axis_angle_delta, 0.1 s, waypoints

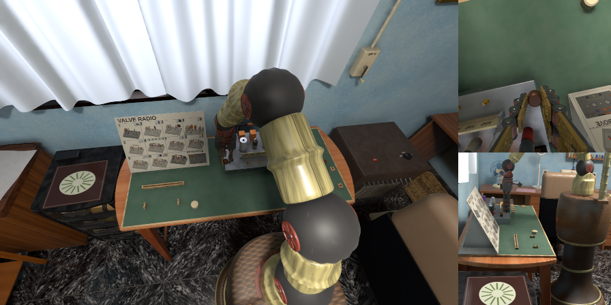R 581 67 124, 0 1 -100, 28 96 1, 24. Base. Camera 49 176 959, 56 -13 -82, -23 -97 0

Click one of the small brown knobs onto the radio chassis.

position: -0.4 -5.6 0.6; rotation: -0.10 0.03 0.99 5.0; gripper: 1.6
base: 0.1 0.0 0.0
